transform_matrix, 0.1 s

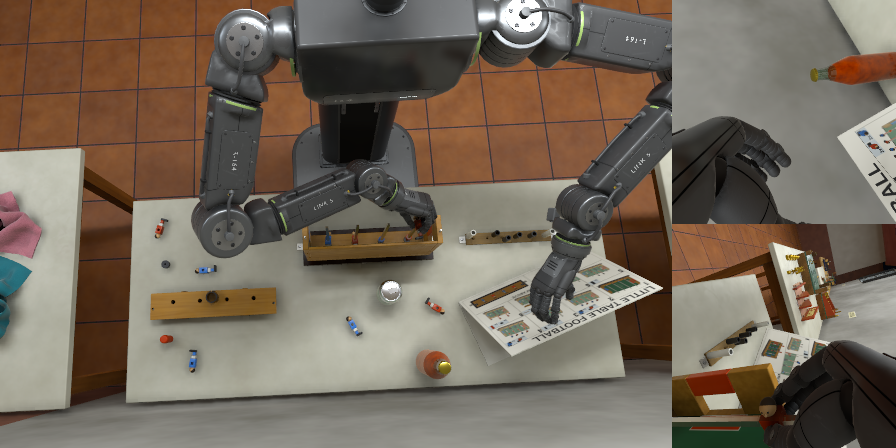R 299 98 859, 49 15 -86, -12 99 11, 10, tips 9 27 104, 18 48 106, 4 50 106, -10 42 102, -23 43 92. L 502 319 987, 66 38 -65, -50 87 0, 50, tips 12 -8 104, 18 -71 106, 4 -70 105, -10 -71 102, -23 -73 92. Base. Camera 527 -97 1946, -21 1 -98, 6 100 0
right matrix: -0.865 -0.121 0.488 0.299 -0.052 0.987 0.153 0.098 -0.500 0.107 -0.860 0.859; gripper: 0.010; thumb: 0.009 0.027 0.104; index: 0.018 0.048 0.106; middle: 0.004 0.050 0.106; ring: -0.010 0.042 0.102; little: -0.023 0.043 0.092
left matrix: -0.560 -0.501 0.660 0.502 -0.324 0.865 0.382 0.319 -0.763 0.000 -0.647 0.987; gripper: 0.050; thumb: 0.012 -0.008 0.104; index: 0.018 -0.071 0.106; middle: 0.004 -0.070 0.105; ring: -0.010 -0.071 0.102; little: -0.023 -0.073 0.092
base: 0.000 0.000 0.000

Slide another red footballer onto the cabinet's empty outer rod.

right matrix: -0.742 -0.154 0.652 0.300 -0.031 0.980 0.195 0.097 -0.669 0.124 -0.733 0.848; gripper: 0.000; thumb: 0.013 0.038 0.101; index: 0.017 0.039 0.102; middle: 0.004 0.046 0.105; ring: -0.010 0.042 0.101
left matrix: -0.560 -0.502 0.660 0.503 -0.324 0.865 0.383 0.319 -0.763 0.000 -0.647 0.987; thumb: 0.012 -0.008 0.105; middle: 0.004 -0.070 0.106
